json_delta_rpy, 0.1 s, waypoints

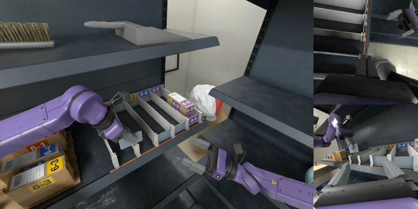R 473 -119 967, 40 90 15, 91 -41 0, 94. L 485 88 1022, 26 -46 -85, -87 -50 1, 7. Base. Head 0 34. Camera 139 0 1399, 82 0 -57, 0 -100 0

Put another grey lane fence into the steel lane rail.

{"right": {"position": {"x": -0.1, "y": 0.1, "z": 0.3}, "rotation": {"roll": 0.0, "pitch": 0.1, "yaw": 0.0}}, "left": {"position": {"x": 48.0, "y": -48.0, "z": -14.0}, "rotation": {"roll": 1.5, "pitch": 0.4, "yaw": 3.9}, "grip": 0.00}, "head": {"pan": -0.6, "tilt": -0.1}}
